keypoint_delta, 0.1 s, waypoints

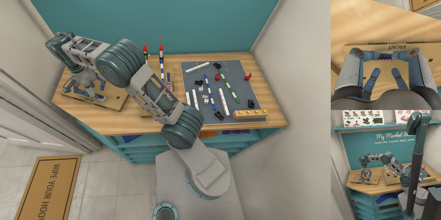R -358 586 452, -2 100 6, -44 -6 90, 54, tips 0 -37 157, 37 0 157, 0 37 158, -36 0 157. Base. Camera 674, 0 87 50, 100 0 0

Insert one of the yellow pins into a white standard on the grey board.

R520505498502496492505503484t500500500i500500500m500501500r499500500 B500500500
